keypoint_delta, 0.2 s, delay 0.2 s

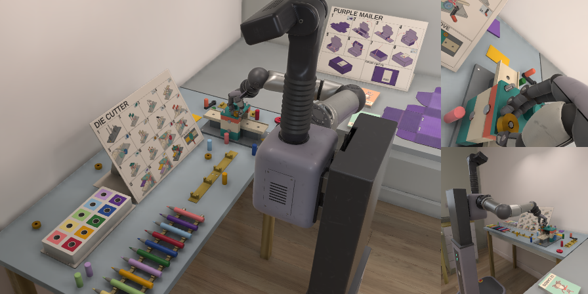R 56 882 1416, 0 100 0, -58 0 81, 16, tips 7 24 104, 19 49 104, 6 55 105, -8 35 48. Base. Camera 1007, 0 59 81, 100 0 0

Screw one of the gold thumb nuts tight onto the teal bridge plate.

R501500500492500513509500487t513526489i499492497m499483492r500501499 B500500500
